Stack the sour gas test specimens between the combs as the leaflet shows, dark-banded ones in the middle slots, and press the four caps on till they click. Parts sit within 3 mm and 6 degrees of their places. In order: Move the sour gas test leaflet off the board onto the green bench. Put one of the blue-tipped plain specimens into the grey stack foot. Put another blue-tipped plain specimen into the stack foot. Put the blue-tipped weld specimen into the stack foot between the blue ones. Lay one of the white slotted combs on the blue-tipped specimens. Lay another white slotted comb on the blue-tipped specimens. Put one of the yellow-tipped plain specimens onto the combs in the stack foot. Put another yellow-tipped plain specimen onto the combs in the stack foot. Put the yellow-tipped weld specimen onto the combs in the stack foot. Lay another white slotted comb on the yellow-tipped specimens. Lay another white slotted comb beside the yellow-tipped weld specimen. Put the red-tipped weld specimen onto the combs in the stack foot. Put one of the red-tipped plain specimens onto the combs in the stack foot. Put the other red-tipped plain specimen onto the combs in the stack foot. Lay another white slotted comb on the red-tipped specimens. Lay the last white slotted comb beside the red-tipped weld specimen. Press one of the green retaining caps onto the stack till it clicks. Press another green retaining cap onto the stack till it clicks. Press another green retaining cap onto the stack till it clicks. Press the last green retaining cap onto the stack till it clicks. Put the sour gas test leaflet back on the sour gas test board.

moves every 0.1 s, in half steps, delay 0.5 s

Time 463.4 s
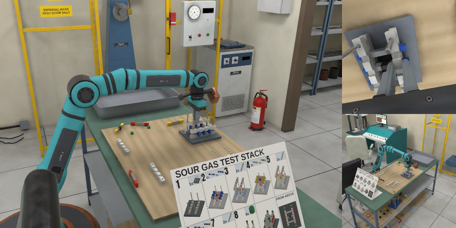C524 R532674621500600500458500591014

hold
hold
hold
hold
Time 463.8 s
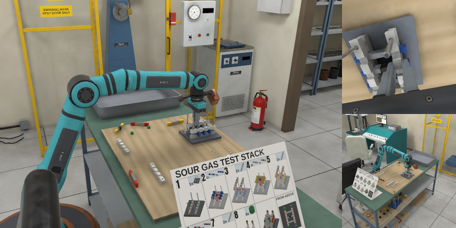C524 R532676621500600500458500591014

R497496499500500500512
hold
hold
R497498499
R497488499
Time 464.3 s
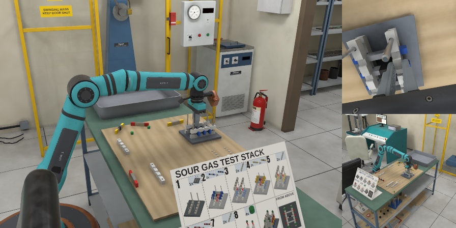C524 R532678621500600500458500591014

R496470500
R488460508
R475462523500498500500
R457474545500496500500
R436484570500494500500
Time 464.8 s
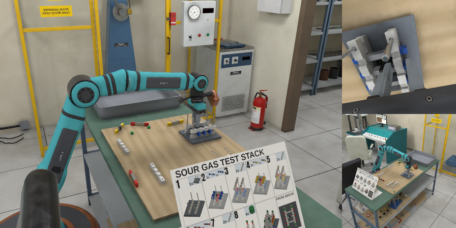C524 R532678621500600500458500591026

R416492589500492500509
R403494603500492500500
R402498602500492500500
R411500593500492500500
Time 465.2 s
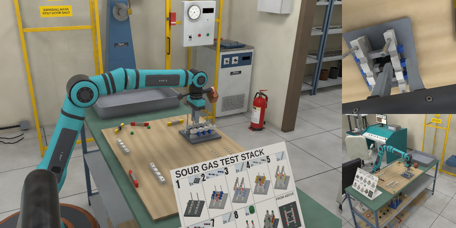C524 R531673623500600500457500590026

R430510573
R452522549
R472524529503498501500
R484518512
